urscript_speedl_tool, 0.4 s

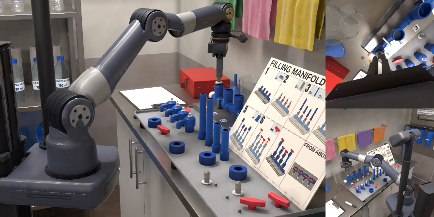R 208 389 1591, 0 100 1, -21 1 -98, 12. Base. Camera 580, 0 31 95, 100 1 0

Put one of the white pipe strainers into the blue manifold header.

speedl(in_tool([0.002, 0.001, 0.047, 0.00, 0.00, 0.00]), a=5)
rq_move(255)
set_base([0.000, 0.000, 0.000])
